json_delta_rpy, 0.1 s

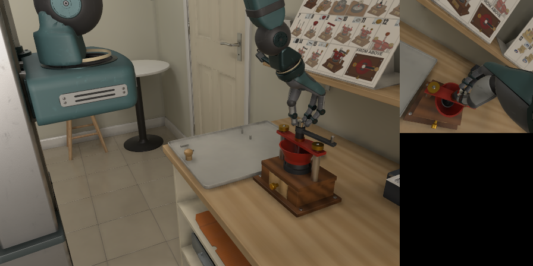R 550 -101 210, -4 10 -99, 93 -35 -8, 15, tips 14 29 125, 25 58 126, 6 60 125. Base. Camera -37 -667 525, 42 81 -40, 88 -48 -4

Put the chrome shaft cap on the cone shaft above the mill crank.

{"arm": {"grip": 0.21, "thumb": {"thumb_x": -0.3, "thumb_y": -1.9, "thumb_z": 0.1}, "index": {"index_x": -0.1, "index_y": 2.2, "index_z": 0.1}, "middle": {"middle_x": 0.0, "middle_y": 2.2, "middle_z": 0.2}}}
